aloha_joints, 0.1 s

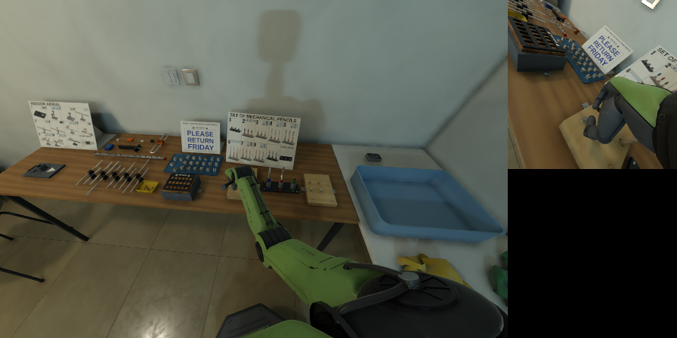R joints 33 -7 63 -55 -8, 681 -75 73, 8 2 -100, 98 17 9, 8, tips 18 31 106, 18 63 108, 6 44 74, -10 40 66. Torso joints 760. Base. Head -17 45. Camera 128 -24 737, 67 -20 -71, -29 -96 0
[0.581, -0.118, 1.095, -0.952, -0.145, 0.08, 0.018, 0.031, 0.106, 0.018, 0.063, 0.108, 0.006, 0.044, 0.074, -0.010, 0.040, 0.066, 0.760, 0.000, 0.000, 0.000, -0.293, 0.791]

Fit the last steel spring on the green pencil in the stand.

[0.584, -0.117, 1.037, -0.898, -0.145, 0.09, 0.018, 0.031, 0.106, 0.018, 0.063, 0.107, 0.006, 0.044, 0.073, -0.010, 0.040, 0.066, 0.760, 0.000, 0.000, -0.001, -0.293, 0.791]
